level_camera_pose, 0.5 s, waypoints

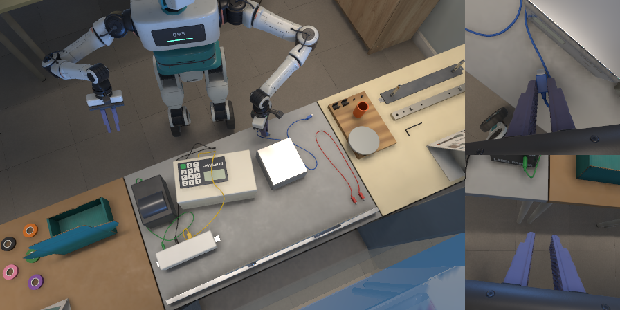R -517 1248 573, -5 90 -43, -95 -18 -27, 24. L 128 1392 616, 15 98 -11, -34 -6 -94, 16. Base. Camera 1458, -1 94 34, 100 1 0
R371812393495590457405482473024 L532848404515598489466494406016 B500500500

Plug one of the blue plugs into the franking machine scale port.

L513845393510595470417491446008
